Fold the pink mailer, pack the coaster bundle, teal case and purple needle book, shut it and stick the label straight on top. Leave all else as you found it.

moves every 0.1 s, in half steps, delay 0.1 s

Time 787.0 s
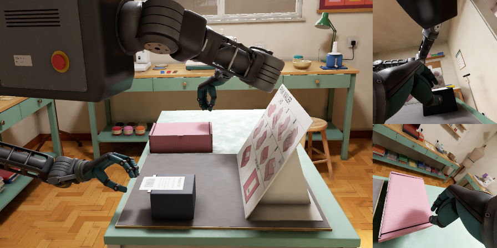C518 R519600608498600501423498563012t515534624i521560625m504561625r488561622e553547506 L460614480579542455447583485030t515476625i521431625m504431625r488430622e328580499

L542500497
L537500497
L534500498
L529500499
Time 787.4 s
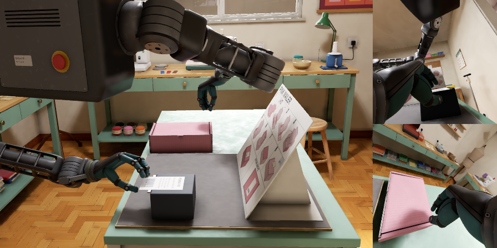C518 R519600608498600501423498563012t515534624i521560625m504561625r488561622e553547506 L468613479579542455447583485030t515476625i521431625m504431625r488430622e334584498

L517500499
hold
L500500500
L500500500t500494500i500505500m500505500r500505500
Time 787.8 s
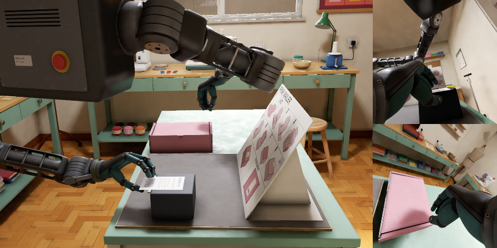C518 R519600608498600501423498563012t515534624i521560625m504561625r488561622e553547506 L472613479579542455447583485030t515476625i521431625m504431625r488430622e338585498

hold
Lt500494500i500505500m500506500r500505500
Lt500495500i500505500m500506500r500505500
Lt500495500i500505500m500506500r499505500
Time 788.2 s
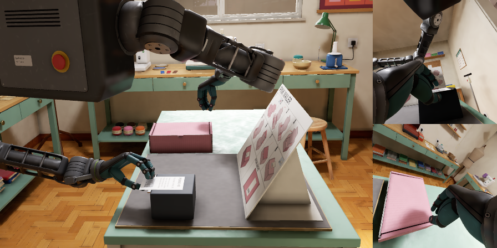C518 R519600608498600501423498563012t515534624i521560625m504561625r488561622e553547506 L472613479579542455447583485019t515470625i521436625m504436626r488436622e338585498

Lt500495500i500505500m500506500r500505500
Lt500495500i500505500m500506500r500505500
Lt500495500i500505500m500506500r500500499
Lt500500499i500506500m500506500r500500499
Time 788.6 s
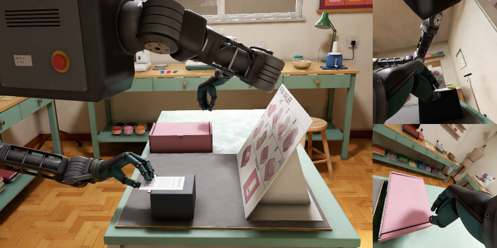C518 R519600608498600501423498563012t515534624i521560625m504561625r488561622e553547506 L472613479579542455447583485008t515465625i521442626m504443626r488439622e338585498

Lt500500499i500506500m500501499
Lt500496499i500502500m500503499
Lt501490498i499502499m500504498
Lt501486497i499503498m500506498
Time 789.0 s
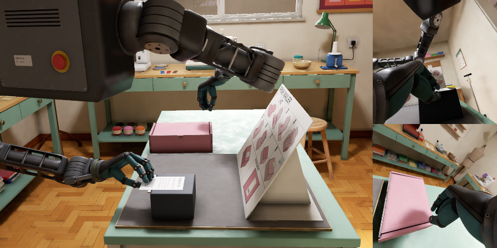C518 R519600608498600501423498563012t515534624i521560625m504561625r488561622e553547506 L471613479579542455447583485005t515465625i521447626m504443627r488439621e338585498

Lt501486496i499504498m500507497r500501500
Lt501489496i500503498m500508496
Lr500502499
Lr500503499
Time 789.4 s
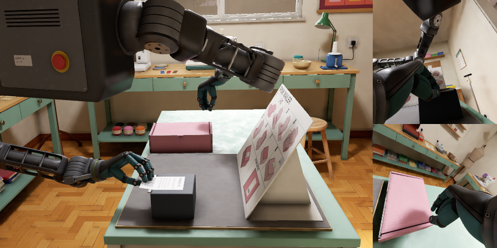C518 R519600608498600501423498563012t515534624i521560625m504561625r488561622e553547506 L471613479579542455447584485000t515460624i521449624m504442627r487438622e338585498

Lt500492497
Lr500502500
hold
hold
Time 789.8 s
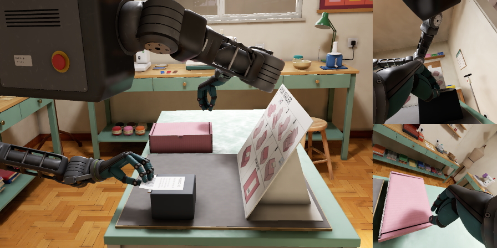C518 R519600608498600501423498563012t515534624i521560625m504561625r488561622e553547506 L472613479579542455447584485000t515460624i521449624m504443627r487439622e338585498

hold
L509482501e502502513
L519460500e504504521
L526444500501500503500e506506532
L527436498500500507500t500496499i500502499m500502499e507508546
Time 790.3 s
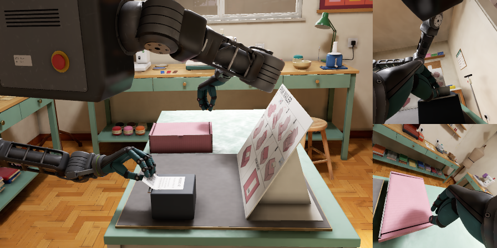C518 R519600608498600501423498563012t515534624i521560625m504561625r488561622e553547506 L474608479579543455447583485000t515459623i521448624m504447625r487441621e338586500

L529430499500500512500i500504499e516510578
L532428501501500514500
L528438520501494517500t500495499m500501500
L524450545499484516500t500494498i499505498
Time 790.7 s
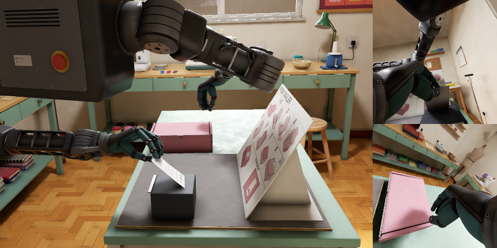C518 R519600607498600501423498563012t515534624i521560625m504561625r488561622e553547506 L480594479575549456440578485000t515459623i521448625m504447625r487441621e342588516

L519466573498474511500t500492497r500501500
L519478591498466508500t500493498e493498500
L519488606497462505500t500496498i500504498e490500482
L519488610497462505500t500495498e496502483
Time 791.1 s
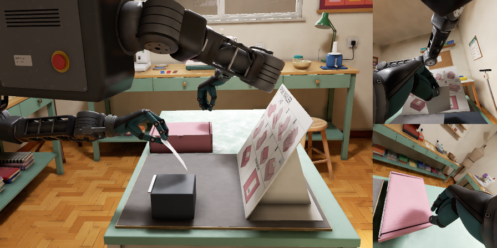C518 R519600607498600501423498563012t515534624i521560625m504561625r488561622e553547506 L484588495578555470437573472000t515459624i521448625m504446626r487441621e345587530

L519490610499462506500t500493498i500505498e503504488
L520488609498462508500m501502499r500501500e513508490
L521488607499462506500
L521488607499462506500i499506498m500503499
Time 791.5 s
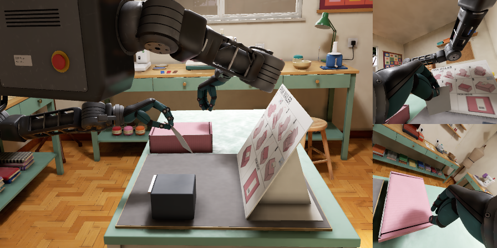C518 R519600608498600501423498563012t515534624i521560625m504561625r488561622e553547506 L487585519581558490444569454000t515459624i521448624m504446626r487442621e346587528

L520488609499462506500m500503499
L520486609497460505500e542512497
L521488607496460507500t500492497i500507497r500501500e547514492
L520490601498462508500e553514490
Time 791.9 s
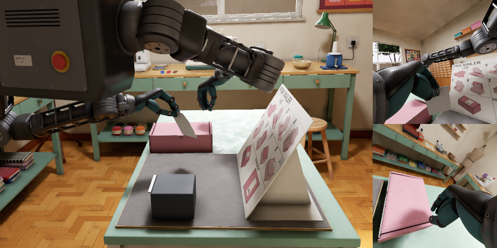C518 R519600608498600501423498563012t515534624i521560625m504561625r488561622e553547506 L491583543578562510456566439000t515459624i520448625m504447626r487443621e352589528

L517490595499462506500
L513492586497462505500
L508496571494460506500
L504498559492460505500
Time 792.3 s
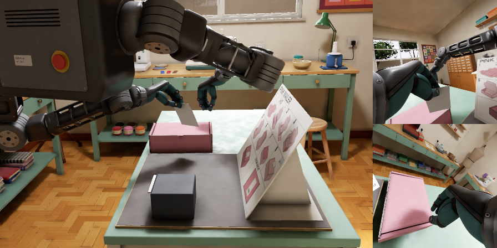C518 R519600608498600501423498563012t515534624i521560625m504561625r488561622e553547506 L494581562570565528471562427000t515459624i521448624m504446626r487443621e363592527

L500498549493460503500
L498500546493462503500i499506498
L499500544492462505500t500493498i499505498
L499500544492462505500t500495498m500502499
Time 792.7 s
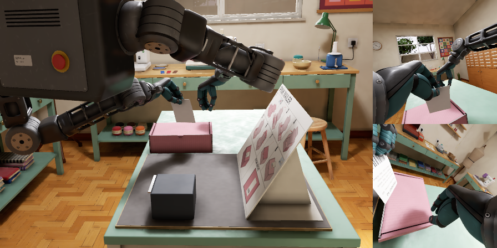C518 R519600608498600501423498563012t515534624i521560625m504561625r488561622e553547506 L493582574558569543492557419000t515459624i521448625m504446626r487443621e375594521

L499502544494462501500e556494492
L500508547499466502500e545492518
L501520552509476501500e521490553
L501534559519486500500e499488567
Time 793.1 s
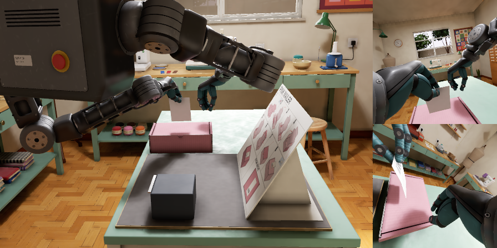C518 R519600607498600501423498563012t515534624i521560625m504561625r488561622e553547506 L492583583545571554512555417000t515460624i521449624m504447626r487443621e387593520

L499546556524492499500e487490555
L499552544523498500500
L500556523514500499500
L501556506
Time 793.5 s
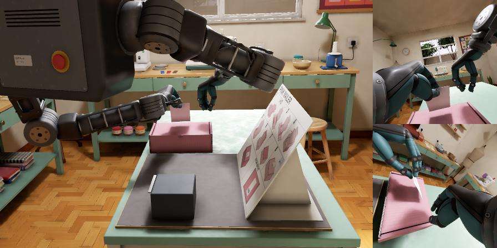C518 R519600608498600501423498563012t515534624i521560625m504561625r488561622e553547506 L492592594542562567516568428000t515460624i521449624m504447626r487443621e385591531

L501554491
L499550483500500500500
L498544480
L500540481
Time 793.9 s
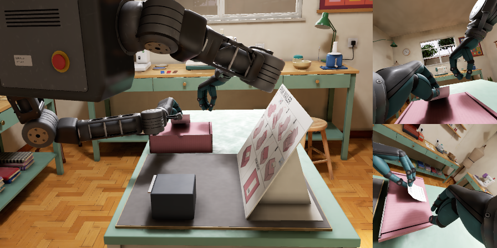C518 R519600608498600501423498563012t515534624i521560625m504561625r488561622e553547506 L492603593542561567516568429000t515460624i521449624m504447626r487443621e385591530

L499528486
L500512493
hold
hold
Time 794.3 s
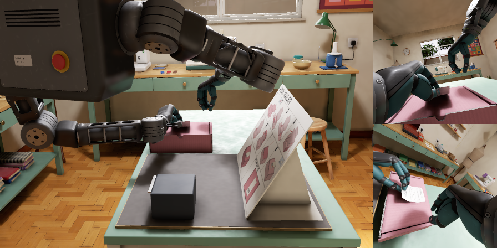C518 R519600608498600501423498563012t515534624i521560625m504561625r488561622e553547506 L492607590542561567516568429000t515460624i521449624m504447626r487443621e385592528

hold
L500478500e498498508
L500456500
L501444506500502500500
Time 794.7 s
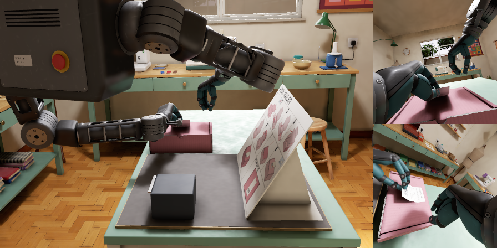C518 R519600608498600501423498563012t515534624i521560625m504561625r488561622e553547506 L492604590542561567516568429000t515460624i521449624m504446626r487443621e384592529

L502448508500504500500
L503448518500508500500t501492498m500501500
L503458525500510500500t502491497i500506497
L502490520503508499500t502490497i500507497r500501500
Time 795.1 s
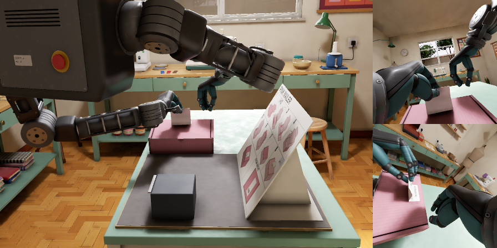C518 R519600607498600501423498563012t515534624i521560625m504561625r488561622e553547506 L492594593545561565513568428000t515459623i521449624m504447626r487443621e384591530

L500526504t501492497m500502499
L500546493
L499544490t501495499i499505498m500502499e498500499
L500538488e498500499
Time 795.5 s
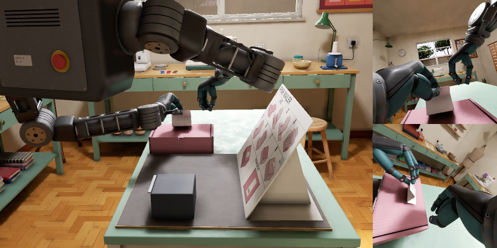C518 R519600607498600501423498563012t515534624i521560625m504561625r488561622e553547506 L492599594547560565511569428000t515459624i521448624m504446626r487444621e382591532

L498534487
L499534483497500501500t501494498
L498530485
L498522492t502491497i500503499
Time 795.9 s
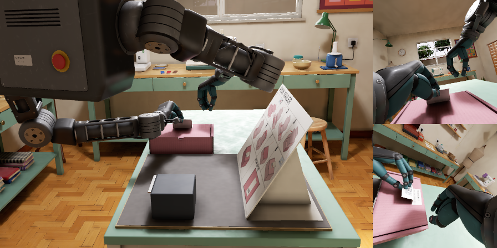C518 R519600608498600501423498563012t515534624i521560625m504561625r488561622e553546506 L493605591547560565511569428000t514461625i520450624m504441628r487444621e382591531

Lt502488496i500502500m500510496
L497514501r500501500
L496514502497500501500i500503499
L496514502
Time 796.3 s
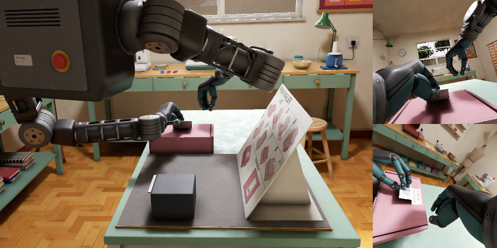C518 R519600608498600501423498563012t515534624i521560625m504561625r488561622e553547506 L493605590547559565511569429001t514461624i521450624m503440628r487445621e382591530

hold
R497500501
R487508494500502500500 L496514500
R474514489 L496514495
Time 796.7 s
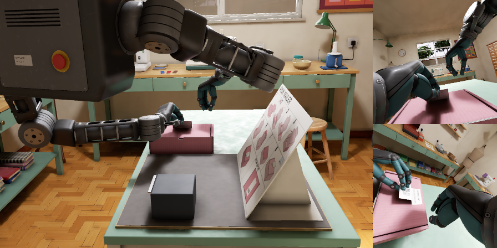C518 R519600608498600501423498563012t515534624i521560625m504561625r488561622e553547506 L493606589547559565511569429000t515461624i521450624m503441627r487445621e382591530

R467520485500504500500 L495512492
R466518486 L495510492
R468518487500504500500 L498500492
R472516488 L500498488t501493498i499503499m501502499
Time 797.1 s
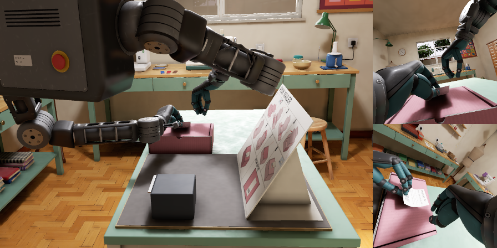C518 R512603605498600501424498565012t515534624i521560625m504561625r488561622e553548504 L492607588547560565511568428000t515459624i521448625m503447626r487445621e382592529

R483512490500502500500
Li500504498
R500500500 Li500505498
hold
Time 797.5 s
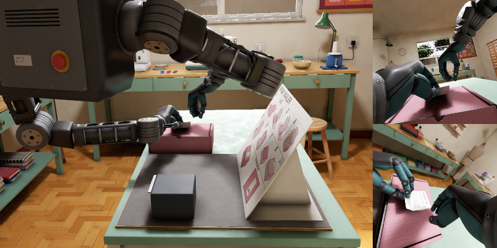C518 R509605603499600501425498566012t515534624i521560625m504561625r488561622e553550503 L492607586547560565511568428000t515459624i521448625m504446626r487445621e381592528

hold
L500500500500504500500
L500500500500508500500
L500500500500510500500
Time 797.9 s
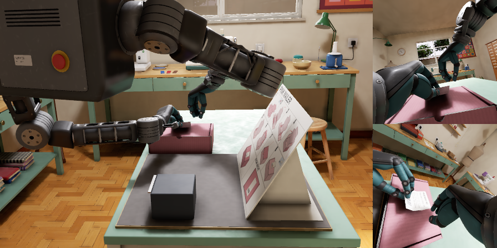C518 R509605603499600501425498566012t515534624i521560625m504561625r488561622e553550503 L492607586548560564510568428000t515459624i521448625m504446626r487445621e381592528

L499500502500510500500
L499500502500510500500
L499500502500510500500
L500500500500512500500m500501500
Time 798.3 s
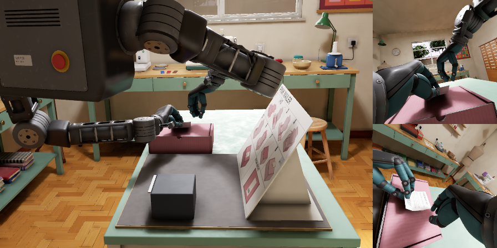C518 R509605603499600501425498566012t515534624i521560625m504561625r488561622e553550503 L492607586552561560505568427000t515459624i521448625m504447626r487445621e378592530

L500500500500510500500
L499500502500506500500
hold
L500500500
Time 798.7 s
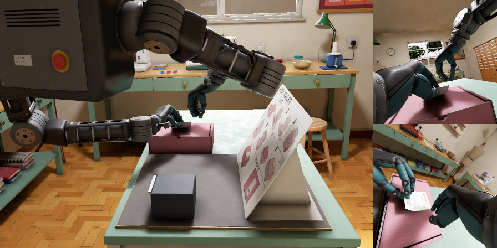C518 R509605603499600501425498566012t515534624i521560625m504561625r488561622e553550503 L492607586556561557501568427000t515459624i521447625m504447626r487445621e375591532

hold
hold
hold
hold
L502500501
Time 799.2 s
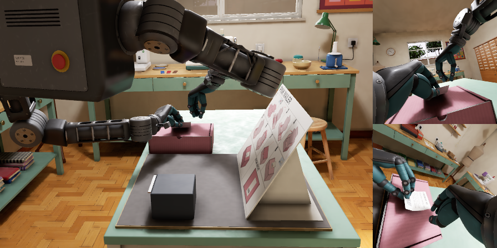C518 R509605603499600501425498566012t515534624i521560625m504561625r488561622e553550503 L492607586556561557501568427000t515459624i521447625m504447626r487445621e374591532

hold
L502500501
hold
hold
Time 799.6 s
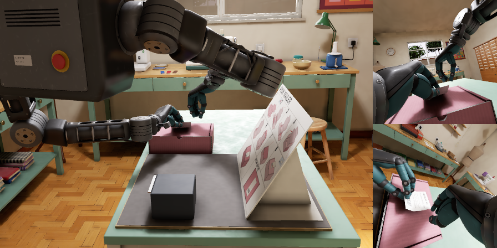C518 R509605603499600501425498566012t515534624i521560625m504561625r488561622e553550503 L492607586555561557501568427000t515459624i521447625m504447626r487445621e375591532

L497500501
L494500501
L493502500
L492502502
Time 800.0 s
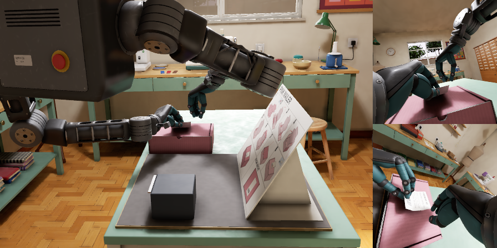C518 R509605603499600501425498566012t515534624i521560625m504561625r488561622e553550503 L492607586556560557501568427000t515459624i521447625m504447626r487445621e374591532

L490500501
L492500502
hold
hold
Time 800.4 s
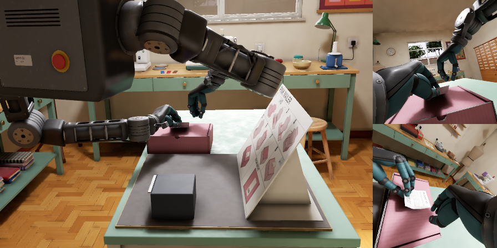C518 R509605603499600501425498566012t515534624i521560625m504561625r488561622e553550503 L490607587556561557501568427000t515459624i521447625m504447626r487445621e373591532

hold
R510512495502504501500
R522524488504508505500
R528530482506510506500 L498500499
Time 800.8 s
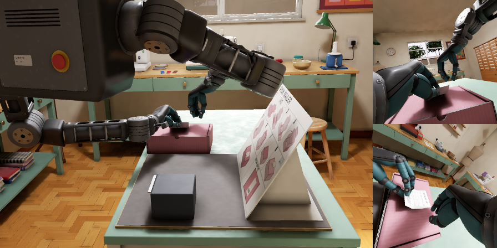C518 R510606603498600502425498567012t515534624i521560625m504561625r488561622e554550502 L490607587556561557501568427000t515459624i521447625m504447626r487445621e373591532

R525528482504508505500
R515526491
R507524497502502501500e500502496
R500522500
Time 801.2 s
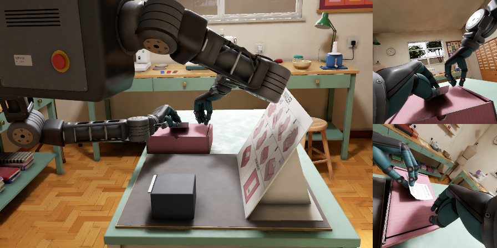C518 R515612600495600504429494570012t515534624i521560625m504561625r488561622e555552496 L490607587556561557501568427000t515459624i521447625m504447626r487445621e372591532

R500520500
hold
hold
R498510499
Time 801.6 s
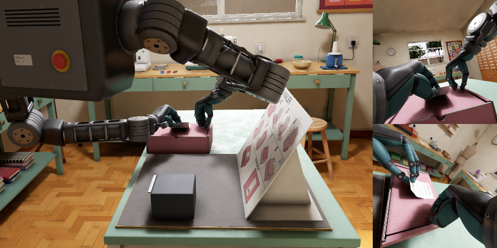C518 R515615600495600505430493571012t516533624i521560625m504561625r488561622e555552497 L490607587556560557501568427000t515459624i521448625m504446626r487445621e372591532

hold
L500498500
Rt498500501 L501490506500492500500e512502503
L501482510500486500500
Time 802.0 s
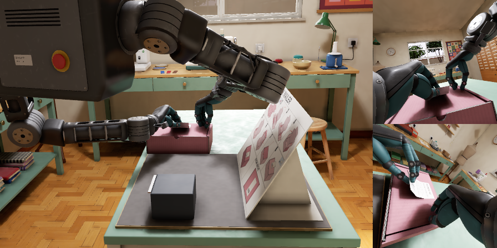C518 R515615600495600505430493571012t516533624i521560625m504561625r488561622e555552497 L490607587556561557501568427000t515459624i521448625m504446626r487445621e372591532

L503480511500482500500
Rt497500500 L500482512500482500500
L501482510500484500500
L500480512500488500500
